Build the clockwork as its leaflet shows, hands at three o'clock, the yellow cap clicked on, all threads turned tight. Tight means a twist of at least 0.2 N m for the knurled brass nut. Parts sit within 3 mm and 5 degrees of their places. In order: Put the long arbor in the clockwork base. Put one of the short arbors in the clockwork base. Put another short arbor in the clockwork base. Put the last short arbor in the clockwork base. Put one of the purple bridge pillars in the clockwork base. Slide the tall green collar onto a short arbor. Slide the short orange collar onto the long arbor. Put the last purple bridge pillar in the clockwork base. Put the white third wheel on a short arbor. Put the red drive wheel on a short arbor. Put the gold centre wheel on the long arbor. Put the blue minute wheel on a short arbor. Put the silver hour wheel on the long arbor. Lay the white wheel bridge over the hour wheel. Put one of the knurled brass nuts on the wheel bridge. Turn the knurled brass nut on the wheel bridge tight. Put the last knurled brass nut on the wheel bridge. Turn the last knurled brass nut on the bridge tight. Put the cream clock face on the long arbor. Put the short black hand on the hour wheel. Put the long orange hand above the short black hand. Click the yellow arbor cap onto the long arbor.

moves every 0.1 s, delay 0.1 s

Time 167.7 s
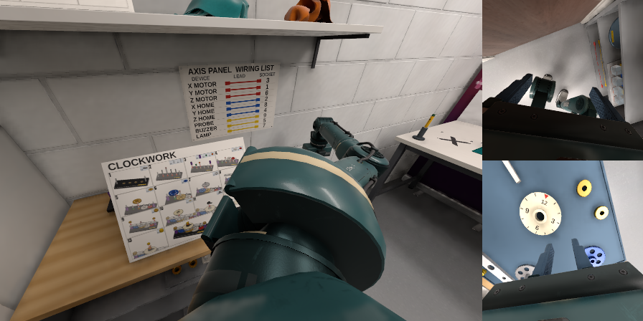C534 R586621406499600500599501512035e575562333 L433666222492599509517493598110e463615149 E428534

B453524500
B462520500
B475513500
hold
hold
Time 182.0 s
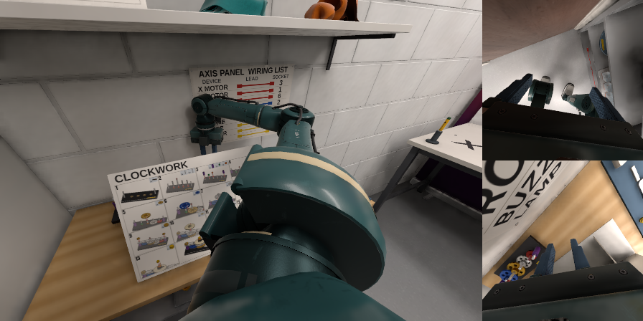C534 R476596392498600500599502485031e542547358 L433666222492599509517493598110e465615147 E428534

R551501520e526520487
R551505518e525516486
R553509516e524515485
R553512514500500499500e523515484
R552515511e522514483
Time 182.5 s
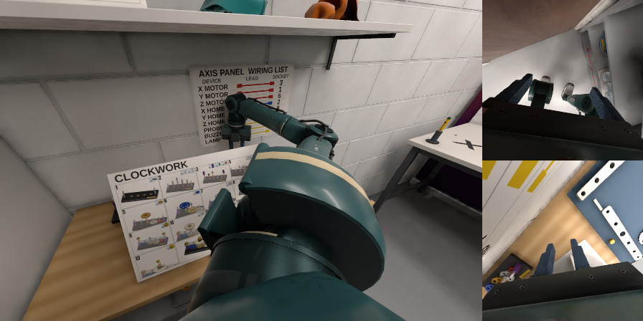C534 R503599402498600500599502485031e556556351 L433666222492599509517493598110e465615147 E428534

R552517508e522512482
R552518504e522512480
R552519501
R551519498
R550519495
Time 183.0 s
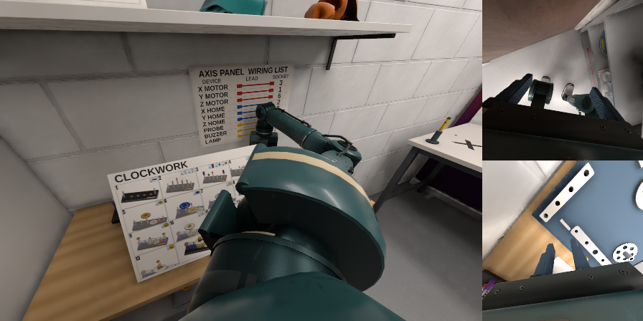C534 R530608404499600500599501485031e567563341 L433666222492599509517493598110e465615147 E428534

R547518492e519508477
R539515492e514510480
R529511493e511506484
R520508494e508502489
R510504497
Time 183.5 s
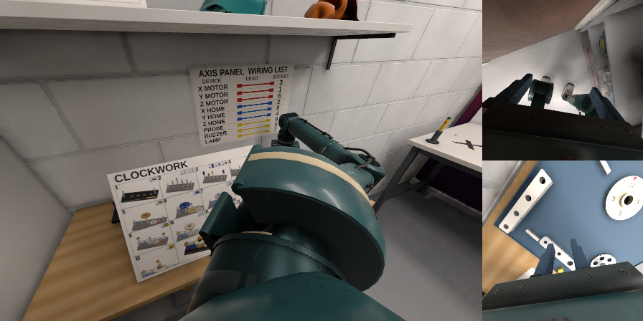C534 R550616401499600500599501485031e576567330 L433666222492599509517493598110e465615147 E428534

hold
hold
hold
B499501500
B495504500
B489511500
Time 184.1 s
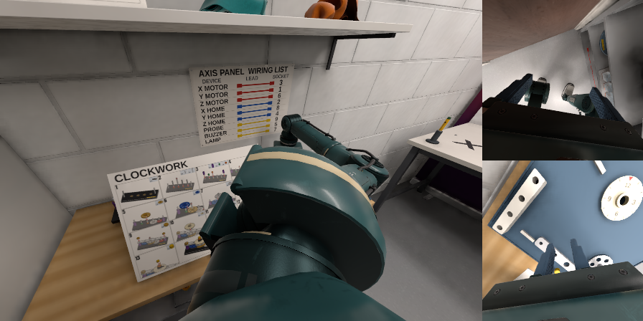C534 R552617400499600500599501485031e577567329 L433666222492599509517493598110e465615147 E428534

B481519500
B475526500
B470530501
B467533501
B466533500
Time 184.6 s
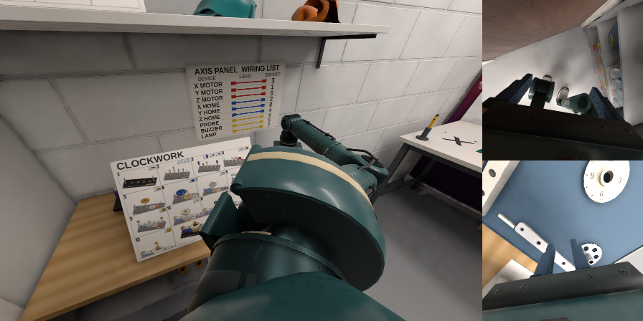C534 R552616400499600500599501485031e576567331 L433666222492599509517493598110e464615149 E428534

B468532500
B471528500
R500500500 B477523500
B484516500
B493508500
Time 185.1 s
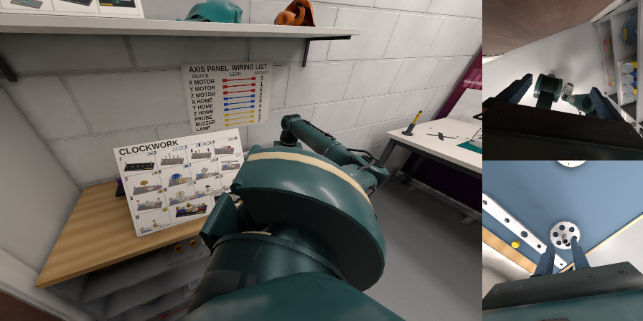C534 R552616400499600500599501485031e576567330 L433666222492599509517493598110e464615148 E428534

hold
hold
hold
hold
hold
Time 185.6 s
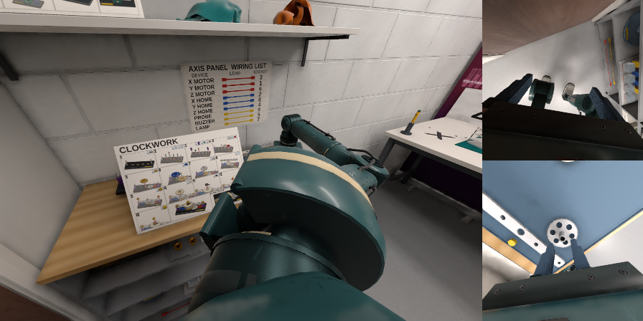C534 R552616400499600500599501485031e577567329 L433666222492599509517493598110e465615147 E428534

hold
R500505500
R500509500
R500508500
hold
hold
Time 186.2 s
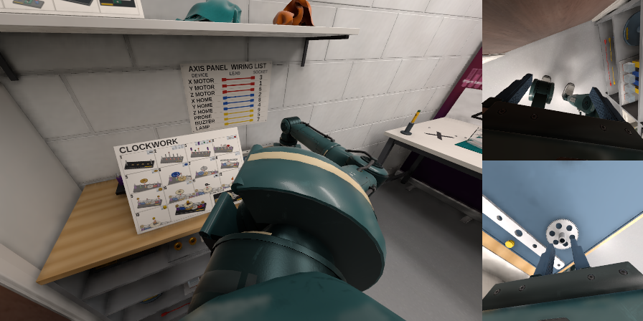C534 R552619400499600500599501485031e577567329 L433666222492599509517493598110e465615147 E428534

hold
hold
hold
R500500501
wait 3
R500508500
R500515500
R500521500
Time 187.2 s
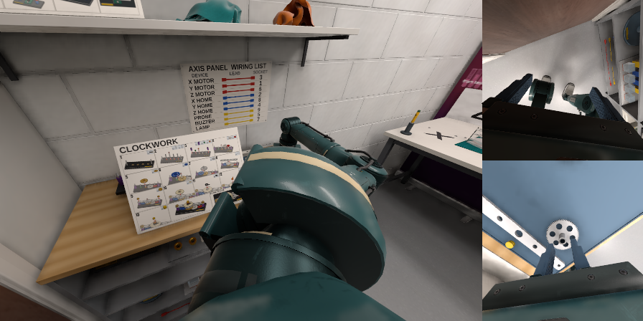C534 R552620400499600500599501485031e577568329 L433666222492599509517493598110e465615147 E428534

R500521500
R500516500
R500509500
hold
hold
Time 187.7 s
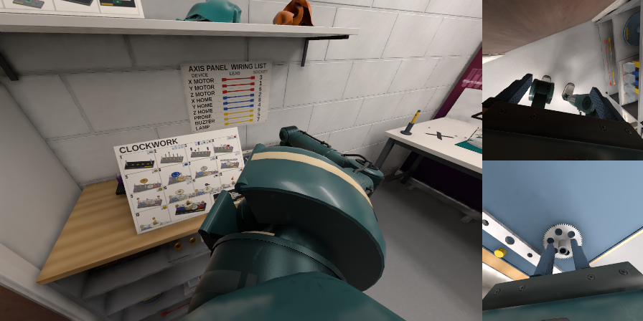C534 R552629400499600500599501485031e576570329 L433666222492599509517493598110e465615147 E428534

hold
R500500500500500500469
hold
hold
hold
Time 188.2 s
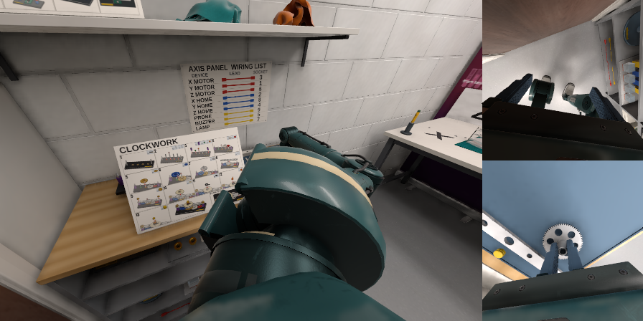C534 R552629400499600500599501485017e576570329 L433666222492599509517493598110e465615147 E428534

hold
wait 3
R500488500
R500478500
R500481500
R500492500
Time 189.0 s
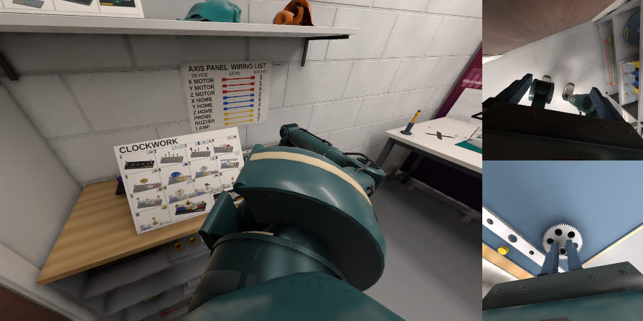C534 R552624400499600500599501485016e576568329 L433666222492599509517493598110e465615147 E428534

hold
hold
hold
B501498500
B504493500
B508487500
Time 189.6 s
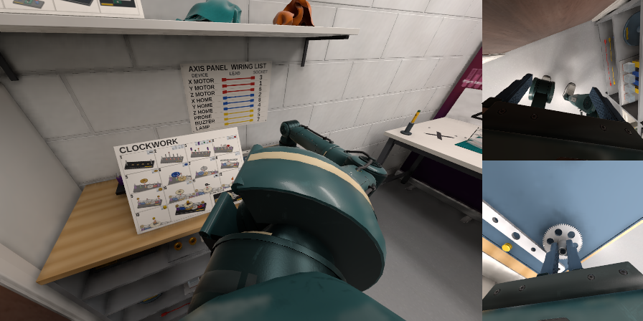C534 R552622400499600500599501485016e577568329 L433666222492599509517493598110e465615147 E428534

B511480500
B514474500
R500500500 B517469500
B519465500
B520465500
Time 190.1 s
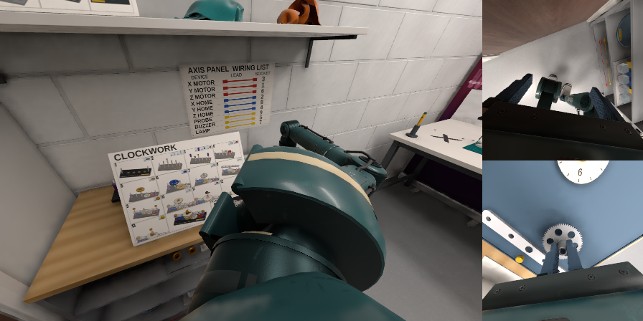C534 R552622401499600500599501485016e576568329 L433666222492599509517493598110e465615147 E428534

B519465499
B518467499
B516470500
B514475500
B511481500
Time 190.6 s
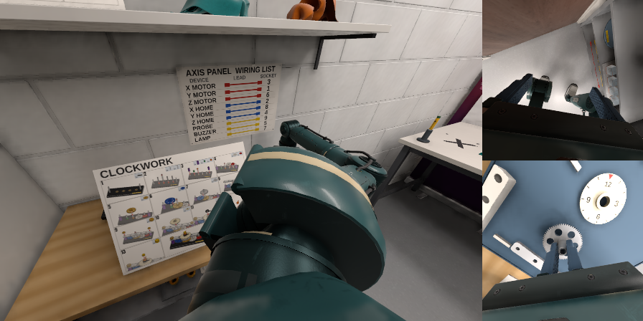C534 R552622400499600500599501485016e577568329 L433666222492599509517493598110e465615147 E428534

B507487500
hold
hold
hold
hold
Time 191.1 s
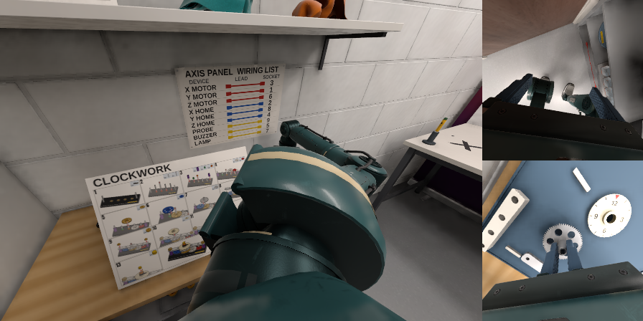C534 R552623400499600500599501485016e577567329 L433666222492599509517493598110e465615147 E428534

hold
hold
hold
R488495501
R475490503
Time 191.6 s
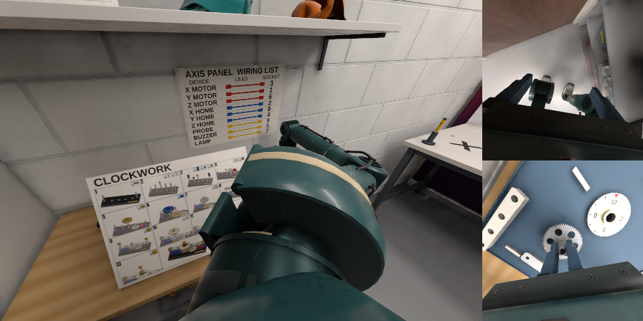C534 R552622400499600500599501485016e577568329 L433666222492599509517493598110e465615147 E428534

R462484504
R455481504
R450479503e482495521
R448479502e480494522
R448479500e479492522
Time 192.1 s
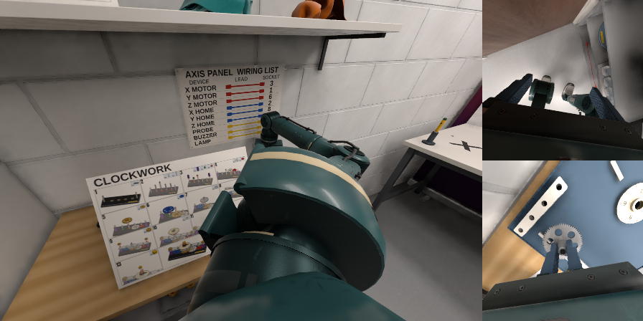C534 R530613402499600500599501485016e571565337 L433666222492599509517493598110e465615147 E428534

R449479498e479490521
R449479496e478489520
R449480494
R449482491
R448483489
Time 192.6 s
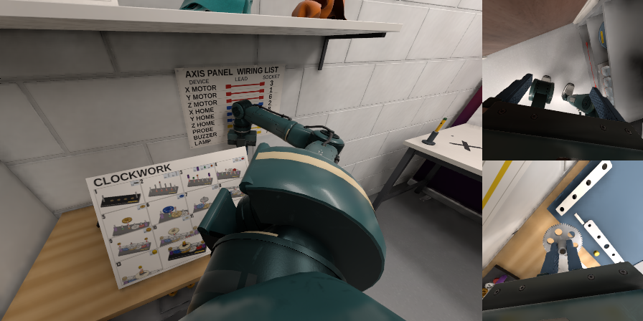C534 R503603400500600500599500485016e559559348 L433666222492599509517493598110e465615147 E428534

R448486487
R449489486
R449492483
R449494481
R449496480
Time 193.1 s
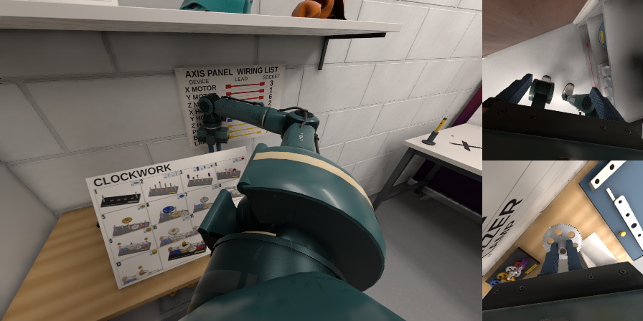C534 R479597394500600500599500485016e545549357 L433666222492599509517493598110e465615147 E428534

R449498480
R449499480
R449500480e458478504
R449499480
R449498479
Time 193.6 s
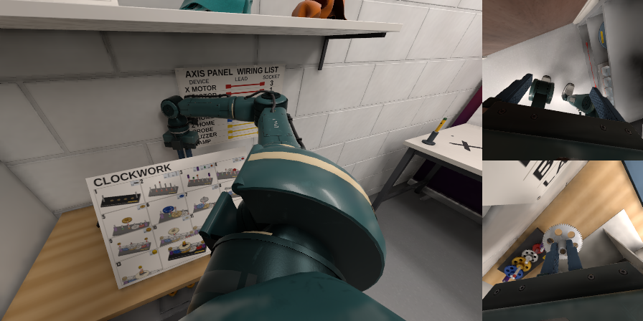C534 R450596382500600500599500485016e524538361 L433666222492599509517493598110e465615147 E428534

R449500478
R449500479
R449499480
R449500479e449493486
R449501479e450495482
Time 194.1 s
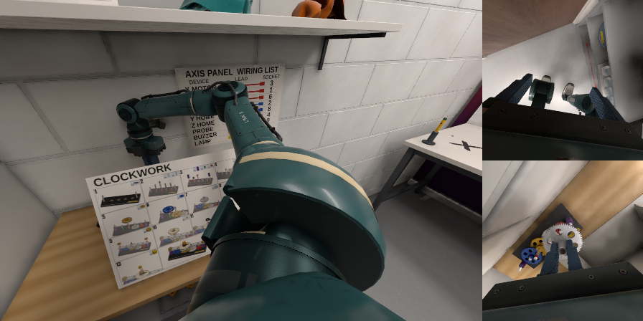C534 R423595371500600499599500485016e499532359 L433666222492599509517493598110e465615147 E428534

R451504480
R459510483
R468515487
R483516494
R494514498
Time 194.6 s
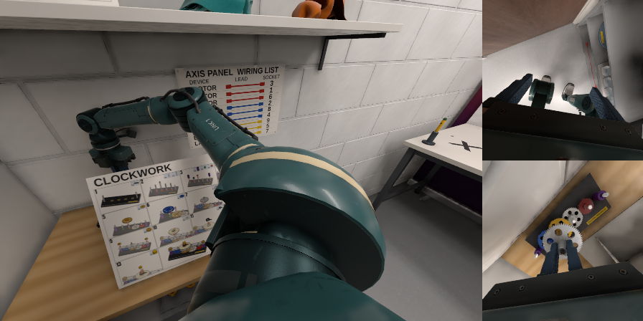C534 R402600362500600499599500485016e476533349 L433666222492599509517493598110e465615147 E428534

R500508501
hold
R500500500
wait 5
R500500499
hold
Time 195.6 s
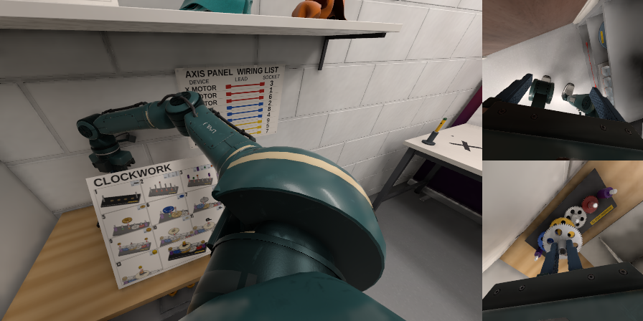C534 R401603362499600499599501485016e474536348 L433666222492599509517493598110e465615147 E428534

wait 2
R500501500
R500503501
R500506501
R500509500
R500516499
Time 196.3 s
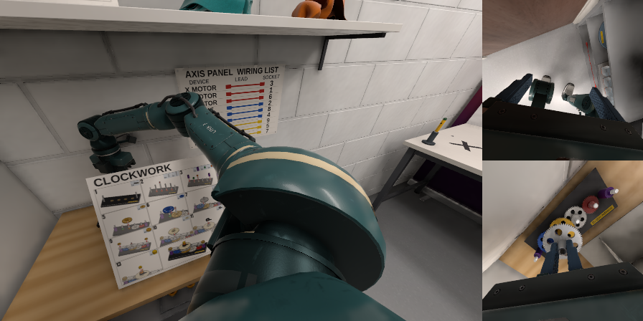C534 R401604362499600499599501485016e474536348 L433666222492599509517493598110e465615147 E428534

R500523500
R500527500
R500525500e494509497
R500518500
R500509500
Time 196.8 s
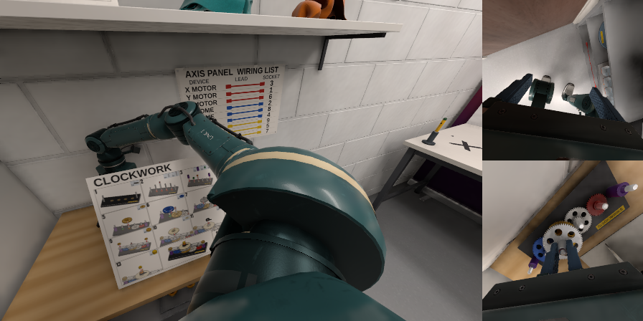C534 R401616362499600499599501485016e473541347 L433666222492599509517493598110e465615147 E428534

hold
hold
R500502500
hold
R500502500500500500510
hold
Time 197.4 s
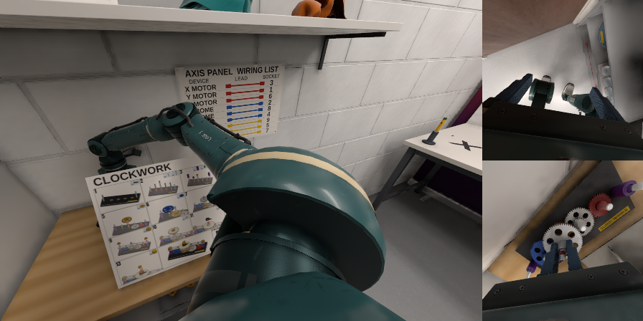C534 R401618362499600499599501485016e472542347 L433665222492599509517493598110e465615147 E428534

R500501500
hold
R500497500
R500489500
R500479500
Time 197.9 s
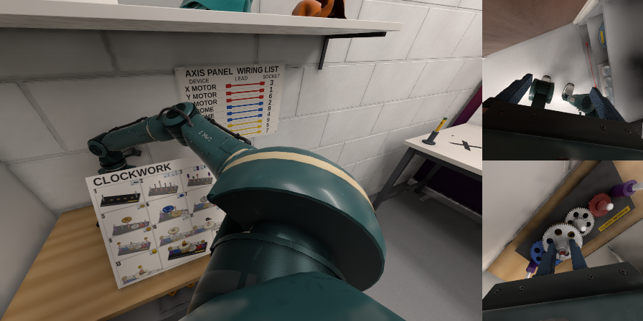C534 R401617362499600500599501485026e472542347 L433665222492599509517493598110e465615147 E428534

R500470500
R502466501500500499517
R513469506500498500500
R526476511500496500500
R539484516500495500500e540488520
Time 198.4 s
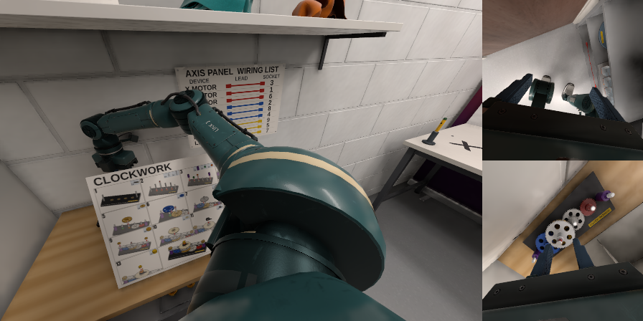C534 R405602364499600500599501487043e477535349 L433665222492599509517493598110e465615147 E428534

R547489519499495500500e546490520
R550494520499495499500e549497518
R551496521500494499500e550502515
R550496520500494500500
R551497520500495500500
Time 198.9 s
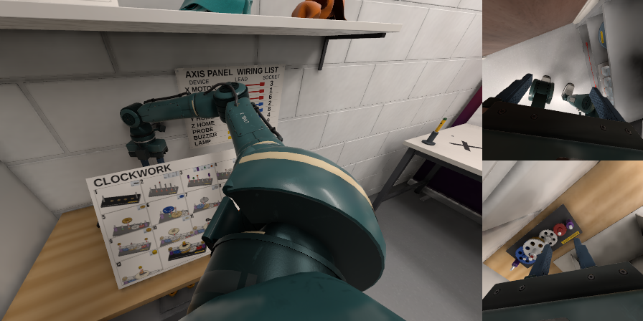C534 R429598374499600500600501497043e500532359 L433666222492599509517493598110e465615147 E428534

R551496521500495499500
R550496521500494499500
R550497521500494500500
R550498520500494500500
R551498521500495499500
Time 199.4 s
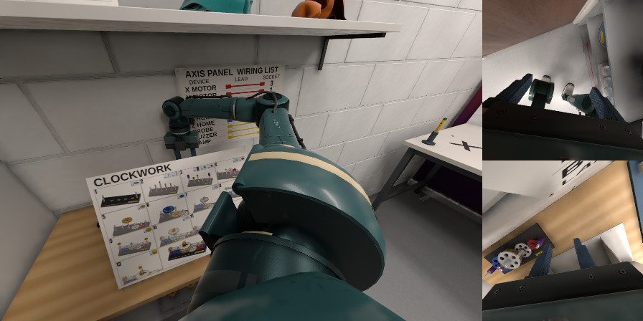C534 R455597384498600500600502507043e526539361 L433666222492599509517493598110e465615147 E428534

R551498521500495499500
R550500520500494499500
R550502520500494500500
R550507521500495500500e529522487
R549512519500495499500e525521487
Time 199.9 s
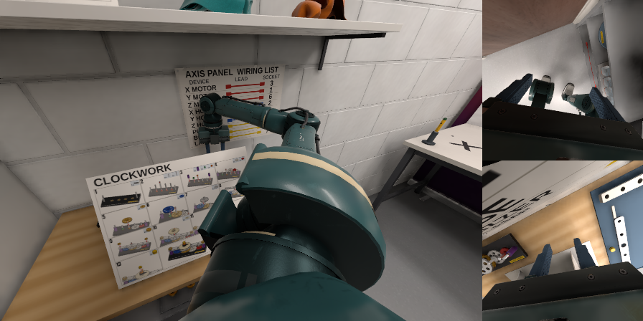C534 R482597395498600500598502517043e545549357 L433666222492599509517493598110e465615147 E428534

R548518516500494499500e524519486
R549522512500494499500e525517484
R549525506500495500500e527516481
R547526498500495500500e528516478
R542527487500494500500e530517473
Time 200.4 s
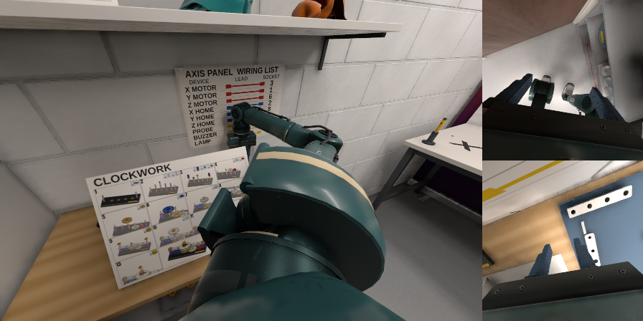C534 R505606401499600500597501526043e559559348 L433666222492599509517493598110e465615147 E428534

R537527477500494500500e530517470
R528524471500495499500e527514470
R518521469500496499500e522511473
R509516475500497500500
R505511482500498500500
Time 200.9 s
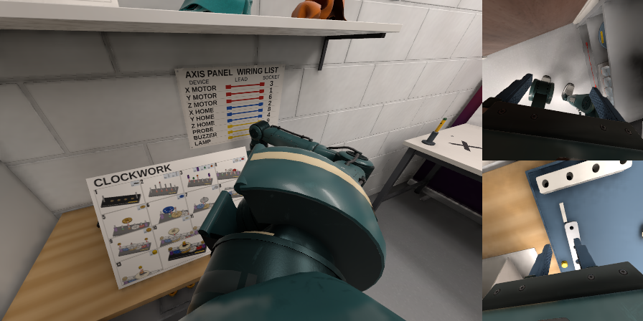C534 R522620388500600500593500536043e573567334 L433666222492599509517493598110e465615147 E428534

R501505491
hold
hold
R500500500
B499500500
B490501500
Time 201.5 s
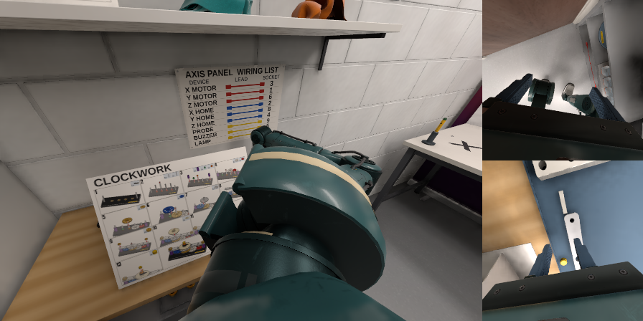C534 R523622385500600500593500537043e575568330 L433666222492599509517493598110e465615147 E428534

B475503500
B460504500
B454504500
B457504500
B468503500
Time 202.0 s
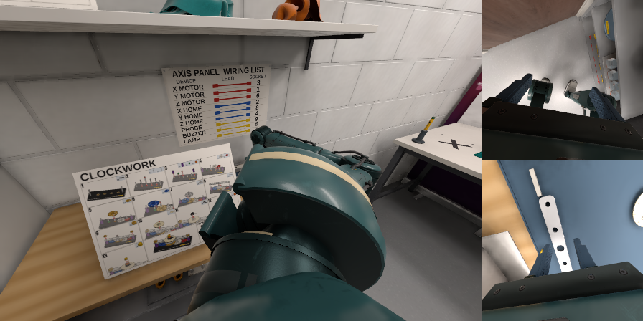C534 R523622385499600500593500537043e573568331 L433666222492599509517493598110e462615148 E428534

hold
hold
hold
hold
hold
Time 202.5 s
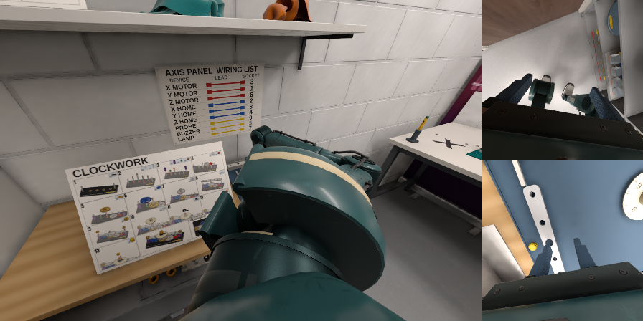C534 R523622385500600500593500537043e576568330 L433666222492599509517493598110e465615147 E428534

hold
hold
R497500491
R494501483
R492502476
R491504476e505504491
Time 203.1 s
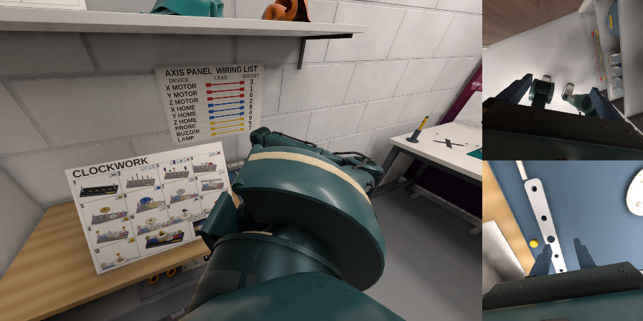C534 R522622382500600500593500537043e576568329 L433666222492599509517493598110e465615147 E428534

R493506481e503505493
R495506489
R498504494
hold
hold
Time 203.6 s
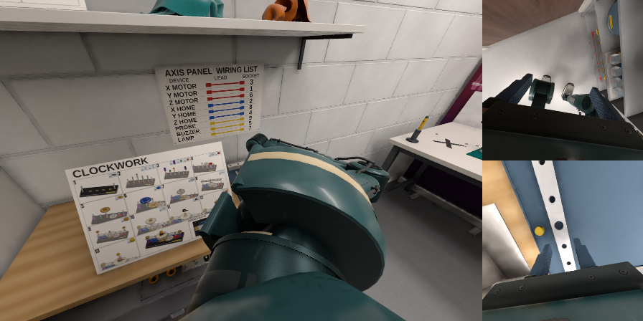C534 R519625374500600500593500537043e578569326 L433666222492599509517493598110e465615147 E428534

hold
hold
hold
R500500501
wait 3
R500510501
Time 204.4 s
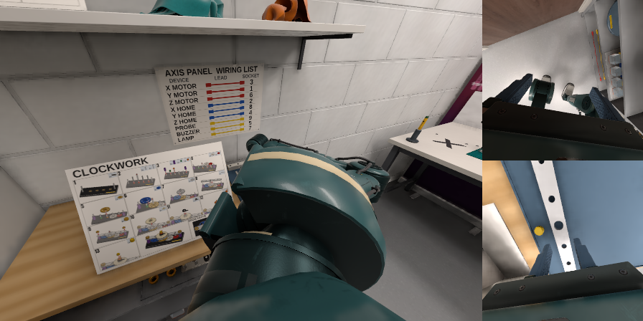C534 R519625374500600500593500537043e578569326 L433666222492599509517493598110e465615147 E428534

R500519501
R500520501
R500515500e499506498
R500508500
R500503500
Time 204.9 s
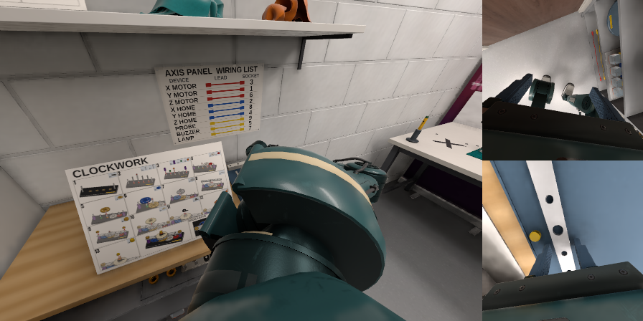C534 R519632374500600500593500537043e577571327 L433666222492599509517493598110e465615147 E428534

hold
R500500500500499500460
R500500500500499500460
R500500500500500500462
hold
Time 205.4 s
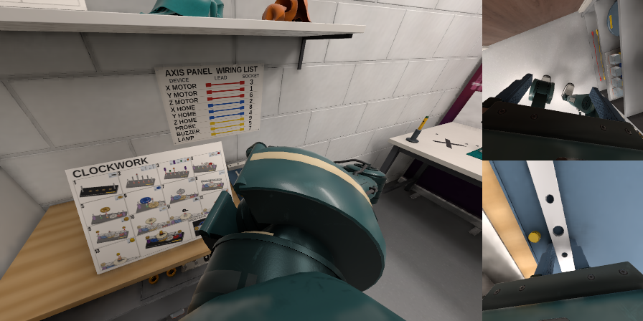C534 R519633374500600500593500537030e577571326 L433666222492599509517493598110e465615147 E428534

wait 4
R500492500
R500484500
R500478500
R500478500
R500484500
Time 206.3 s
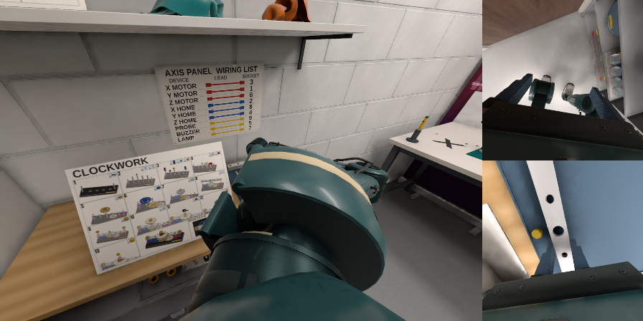C534 R519627374500600500593500537029e578570326 L433666222492599509517493598110e465615147 E428534

R499492500
hold
hold
hold
B504498500
B515491500
